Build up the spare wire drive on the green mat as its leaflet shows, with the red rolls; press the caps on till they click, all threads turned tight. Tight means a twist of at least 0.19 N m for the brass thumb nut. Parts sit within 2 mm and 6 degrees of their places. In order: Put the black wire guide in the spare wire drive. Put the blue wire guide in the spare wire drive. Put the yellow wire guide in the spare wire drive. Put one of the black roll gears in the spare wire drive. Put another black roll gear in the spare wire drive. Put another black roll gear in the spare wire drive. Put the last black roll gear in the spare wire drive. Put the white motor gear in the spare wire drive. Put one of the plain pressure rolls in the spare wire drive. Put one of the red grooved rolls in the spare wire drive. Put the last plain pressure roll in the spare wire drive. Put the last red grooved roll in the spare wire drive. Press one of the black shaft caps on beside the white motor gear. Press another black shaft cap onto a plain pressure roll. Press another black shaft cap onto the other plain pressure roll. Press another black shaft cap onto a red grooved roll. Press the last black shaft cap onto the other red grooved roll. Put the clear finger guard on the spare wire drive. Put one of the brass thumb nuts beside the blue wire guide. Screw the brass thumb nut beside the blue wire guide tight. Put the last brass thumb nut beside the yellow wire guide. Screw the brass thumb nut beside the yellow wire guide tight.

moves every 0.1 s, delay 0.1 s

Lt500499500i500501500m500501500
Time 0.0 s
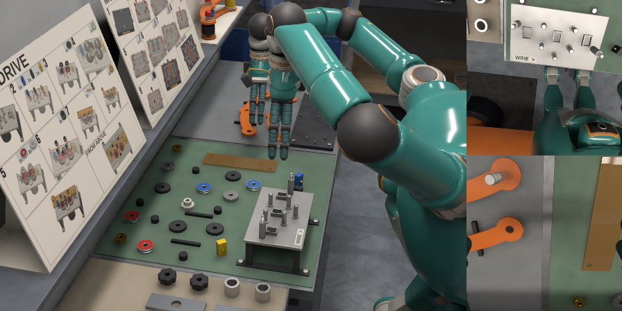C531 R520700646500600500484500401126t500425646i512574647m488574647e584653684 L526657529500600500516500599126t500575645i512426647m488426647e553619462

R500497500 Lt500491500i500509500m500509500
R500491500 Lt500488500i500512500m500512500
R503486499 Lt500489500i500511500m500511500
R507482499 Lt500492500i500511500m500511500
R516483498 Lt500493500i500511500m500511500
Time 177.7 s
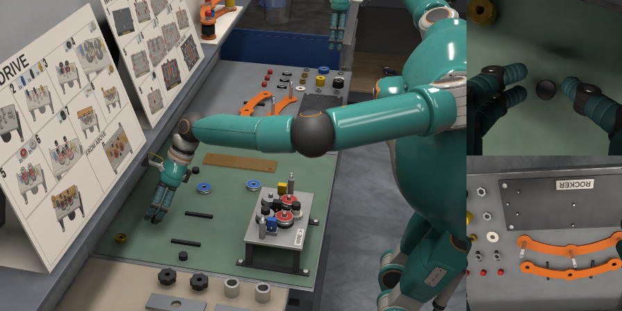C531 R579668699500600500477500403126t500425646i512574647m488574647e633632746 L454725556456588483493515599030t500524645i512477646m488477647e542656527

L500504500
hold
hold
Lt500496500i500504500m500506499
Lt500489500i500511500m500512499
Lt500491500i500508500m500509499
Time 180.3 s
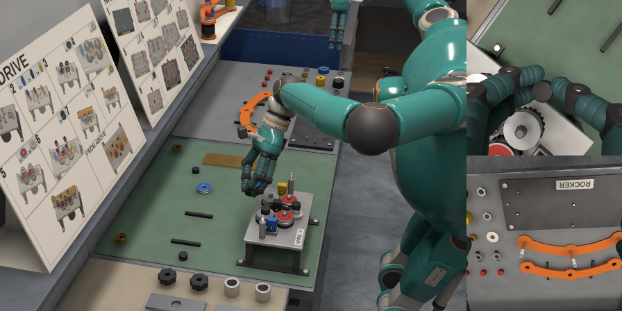C531 R579668699500600500477500403126t500425646i512574647m488574647e633633746 L513700546462588471464514592009t500514645i512492644m488485647e564635495

L520497498499497499500
L511502499t500494498i500499501m500511496
Lt500495498m500510496
L501501500t500498500i500496502m500507498
hold
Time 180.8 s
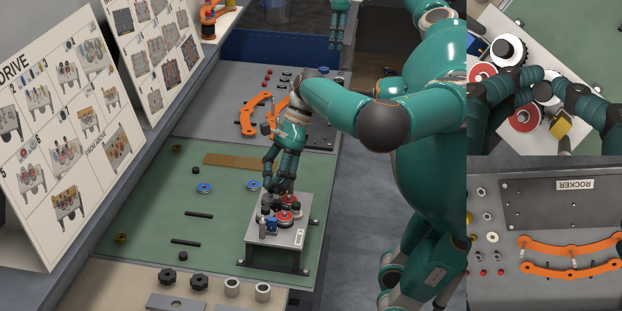C531 R579668699500600500477500403126t500425646i512574647m488574647e633633746 L523698545464588469459515590009t500515645i512492644m488485647e567632493

hold
L499500500500500499500
L498501501498500496500
L497502502496500493500
L498504502
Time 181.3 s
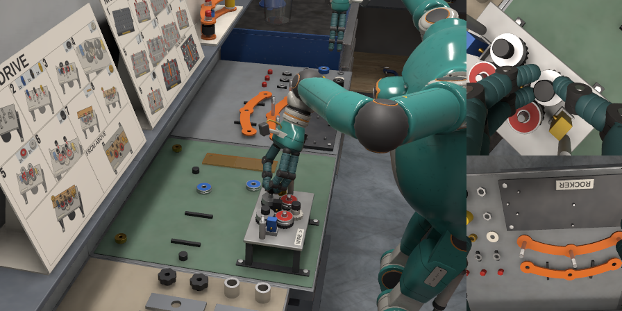C531 R579668699500600500477500403126t500425646i512574647m488574647e633633746 L523698545467589468460517590012t500516646i512489645m488485647e566633494

L499504501
L500504500
L500505500
L500505500
L500505500
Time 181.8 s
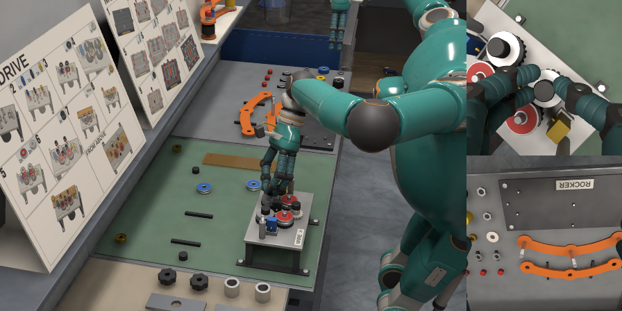C531 R579668699500600500477500403126t500425646i512574647m488574647e633633746 L522700546470589466461521589012t500516646i512489645m488485647e564634496

hold
hold
Lt500496498
hold
Lt500497499m500505498
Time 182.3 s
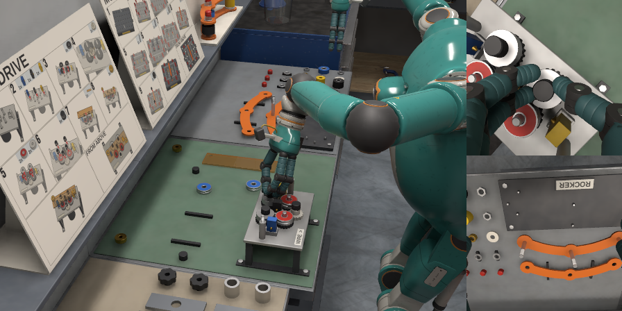C531 R579668699500600500477500403126t500425646i512574647m488574647e633633746 L522701546470589466461521589012t500516646i512489645m488485647e563634496

Lt500499500m500502499
Lt500501500i500499500m500499500
Lt500503500i500497500m500498500
Lt500504500i500496500m500497500
Lt500505500i500495500m500496500
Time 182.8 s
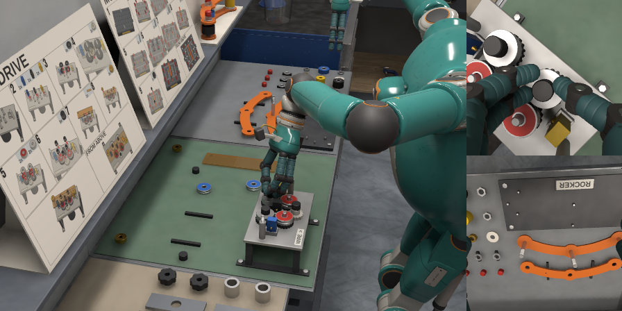C531 R579668699500600500477500403126t500425646i512574647m488574647e633633746 L522701546470589466461521589014t500517645i512488645m488483647e563634496

Lt500504500i500494501
Li500495501
Li500496501m500499499
hold
L500499500
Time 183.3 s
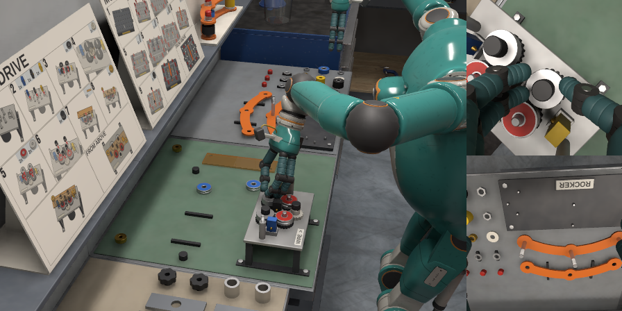C531 R579668699500600500477500403126t500425646i512574647m488574647e633633746 L522701546470589466461521589025t500522645i512480646m488479647e563634496

L500496500i500499500
L500492500
L499489502502500501500
L497487504504501501500
L495491507506502502500
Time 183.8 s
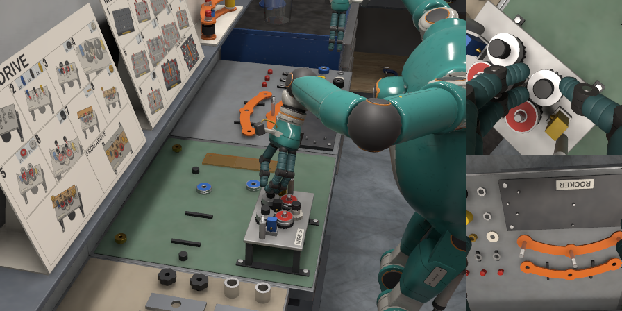C531 R579668699500600500477500403126t500425646i512574647m488574647e633633746 L522698546469590468461519590026t500522645i512479647m488479646e564633495

L493496510508502503500
L495501507
L497503504502500501500
L499503502
hold
